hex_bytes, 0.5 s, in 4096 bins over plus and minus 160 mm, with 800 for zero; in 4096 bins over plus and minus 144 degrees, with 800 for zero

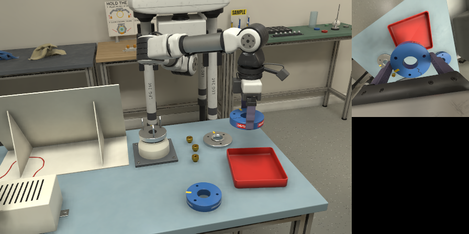R 187 407 800, 0 100 1, -7 1 -100, 95. Base. Camera 588, -2 45 89, 100 4 0

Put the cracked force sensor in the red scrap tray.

92285DCA88017FF7CB412800800800
